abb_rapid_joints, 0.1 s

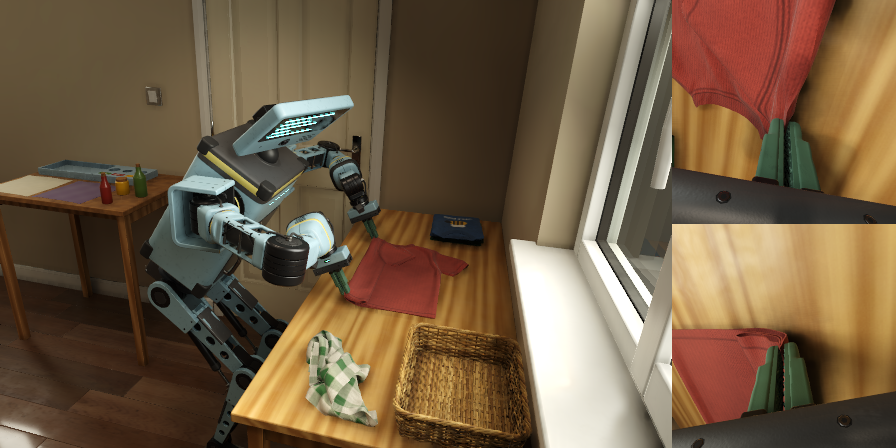R joints 122 37 -100 137 56 -89 12, 429 -124 812, 45 0 -89, -89 -1 -45, 4. L joints 121 80 -99 141 56 -71 157, 431 319 809, 45 0 -89, -89 1 -45, 3. Torso joints 312. Base. Camera 710 -1340 1508, -23 90 -37, 97 26 3
T_ROB_R: MoveAbsJ [122.4,37.1,-99.7,137.4,55.5,-89.2,11.9], vmax, fine, tool0;
T_ROB_R: g_MoveTo 3.7;
T_ROB_L: MoveAbsJ [120.6,79.7,-98.8,140.9,56.2,-71.3,157.0], vmax, fine, tool0;
T_ROB_L: g_MoveTo 3.4;
Set_torso [311.8];
Set_base [0.0,0.0,0.0];

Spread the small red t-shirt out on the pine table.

T_ROB_R: MoveAbsJ [122.0,37.1,-100.0,137.6,54.9,-89.2,12.1], vmax, fine, tool0;
T_ROB_R: g_MoveTo 0.0;
T_ROB_L: MoveAbsJ [120.1,79.8,-99.1,141.2,55.5,-71.1,157.3], vmax, fine, tool0;
T_ROB_L: g_MoveTo 0.0;
